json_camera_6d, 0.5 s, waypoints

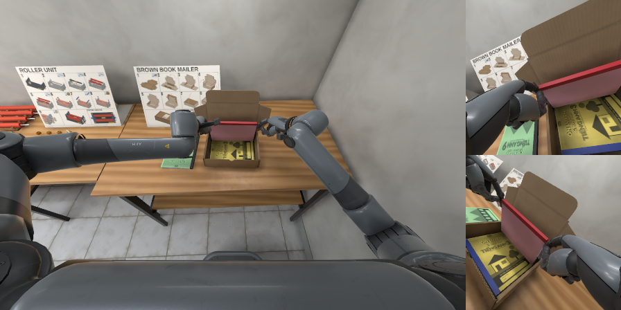R 145 -76 680, -20 51 84, -34 -84 43, 0, tips 35 78 95, 30 110 121, 6 40 65, -13 37 60. L -108 -79 677, 22 51 83, 26 79 -55, 0, tips 35 -78 94, 29 -109 121, 6 -40 65, -13 -37 59. Base. Head 0 54. Camera 646, 0 -59 -81
{"right": {"position": [0.145, -0.076, 0.680], "rotation": [-0.919, 0.197, -0.342, -0.339, -0.837, 0.429], "gripper": 0.000, "thumb": [0.035, 0.078, 0.095], "index": [0.030, 0.110, 0.121], "middle": [0.006, 0.040, 0.065], "ring": [-0.013, 0.037, 0.060]}, "left": {"position": [-0.108, -0.079, 0.677], "rotation": [0.941, -0.335, -0.046, 0.256, 0.793, -0.553], "gripper": 0.000, "thumb": [0.035, -0.078, 0.094], "index": [0.029, -0.109, 0.121], "middle": [0.006, -0.040, 0.065], "ring": [-0.013, -0.037, 0.059]}, "base": [0.000, 0.000, 0.000], "head": [-0.001, 0.944]}

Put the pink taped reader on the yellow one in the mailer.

{"right": {"position": [0.131, -0.028, 0.675], "rotation": [-0.899, 0.228, -0.373, -0.381, -0.828, 0.411], "gripper": 0.000, "thumb": [0.035, 0.078, 0.095], "index": [0.031, 0.125, 0.112], "middle": [0.006, 0.040, 0.065], "ring": [-0.013, 0.037, 0.060]}, "left": {"position": [-0.100, -0.034, 0.671], "rotation": [0.951, -0.291, -0.100, 0.189, 0.809, -0.557], "gripper": 0.000, "thumb": [0.035, -0.077, 0.094], "index": [0.029, -0.103, 0.123], "middle": [0.006, -0.041, 0.065], "ring": [-0.013, -0.037, 0.060]}, "base": [0.000, 0.000, 0.000], "head": [-0.002, 0.944]}
